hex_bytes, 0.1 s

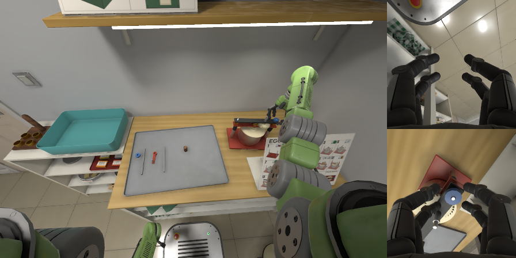R 471 554 534, 0 100 0, 55 0 -84, 37, tips 18 -26 147, 18 27 147, -18 26 147, -18 -28 146. L -262 1073 2, -23 97 -11, -45 -21 -87, 40, tips 18 28 147, 18 -28 147, -18 -28 147, -18 28 147. Base. Camera 1619, 0 77 64, 100 0 0

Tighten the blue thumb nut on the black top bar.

7FF8087F68007FB791B7A800800800800800800800800800800800800800800800800800800AFA800800800800800800800800800800800800800800800
